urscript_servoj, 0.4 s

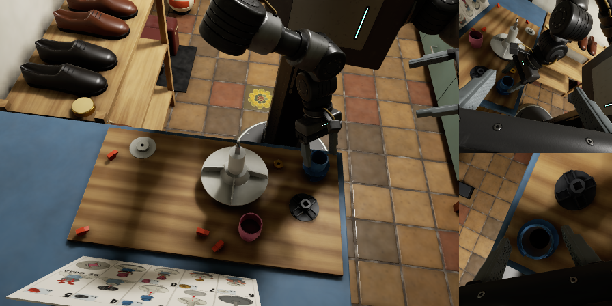R joints 111 -3 -111 124 -57 -21 -7, 421 46 932, 34 29 -89, 65 -76 0, 74. L joints 72 63 -27 134 -62 37 -65, 374 189 1182, 4 -87 -49, -96 -17 22, 110. Torso joints 696. Base. Camera 997 -116 1743, -54 -8 -84, -21 98 5
servoj([1.9421, -0.0485, -1.9403, 2.1710, -0.9990, -0.3669, -0.1164]) # right
rq_move(84) # right
servoj([1.2652, 1.0929, -0.4691, 2.3452, -1.0836, 0.6383, -1.1411]) # left
rq_move(0) # left
set_torso([0.696])
set_base([0.000, 0.000, 0.0000])

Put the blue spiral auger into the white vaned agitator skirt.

servoj([1.9281, -0.0576, -1.9615, 2.1658, -0.9857, -0.3889, -0.1210]) # right
servoj([1.2642, 1.0936, -0.4687, 2.3456, -1.0827, 0.6385, -1.1414]) # left
